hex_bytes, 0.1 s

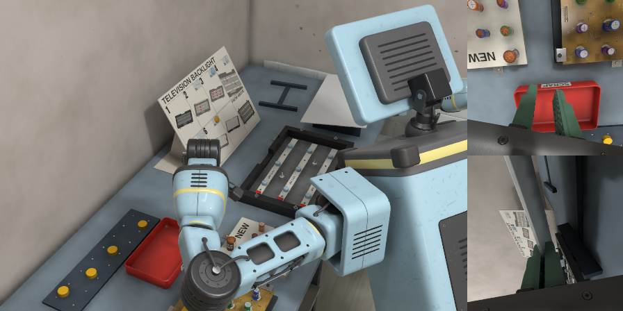R 496 934 1623, -98 14 9, 14 99 -4, 3. L -61 878 931, 0 100 1, -69 1 -72, 23. Base. Camera 1025, 0 59 81, 100 -1 0

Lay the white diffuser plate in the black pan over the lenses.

7027E48608198087F5FFF800800800800800800CB9800800800
